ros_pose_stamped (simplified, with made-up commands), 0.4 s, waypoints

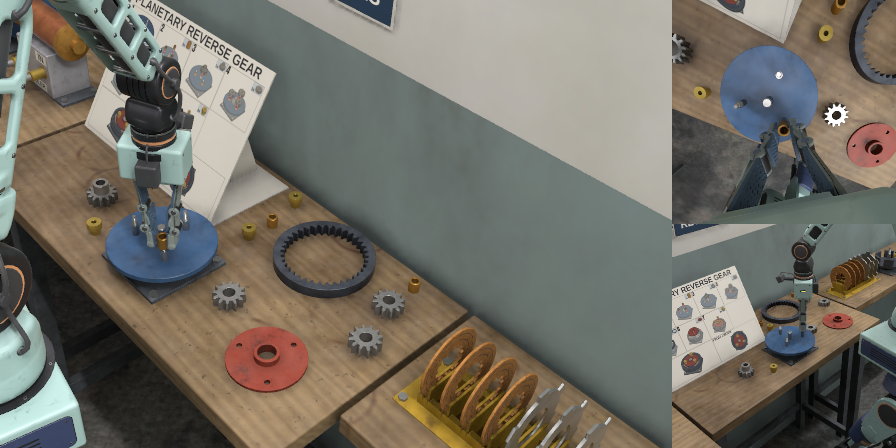R 340 195 101, 0 0 -100, 76 -65 0, 19. Base. Camera -28 -714 934, 48 61 -64, 82 -57 7
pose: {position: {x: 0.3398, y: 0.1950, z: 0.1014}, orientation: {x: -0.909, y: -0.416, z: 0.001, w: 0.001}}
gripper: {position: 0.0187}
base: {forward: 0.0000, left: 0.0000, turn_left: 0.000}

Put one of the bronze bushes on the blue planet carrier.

pose: {position: {x: 0.3398, y: 0.1951, z: 0.0917}, orientation: {x: -0.909, y: -0.416, z: 0.001, w: 0.001}}
gripper: {position: 0.0097}
